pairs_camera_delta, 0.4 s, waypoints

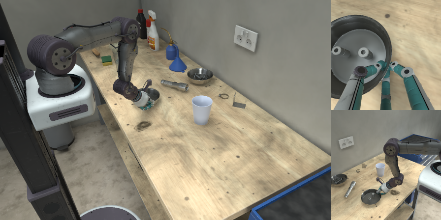R -74 -24 1213, 43 30 85, 39 79 -47, 0, tips 0 -8 122, 3 2 121, -5 3 121. Camera 711, -3 -81 -58

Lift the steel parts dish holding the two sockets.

position x=-1 y=-14 z=-9 rotation rx=+0.0 ry=+0.2 rz=+0.0 grip=+33 thumb thumb_x=+0 thumb_y=+25 thumb_z=-18 index index_x=-26 index_y=-15 index_z=-28 middle middle_x=+27 middle_y=-15 middle_z=-26
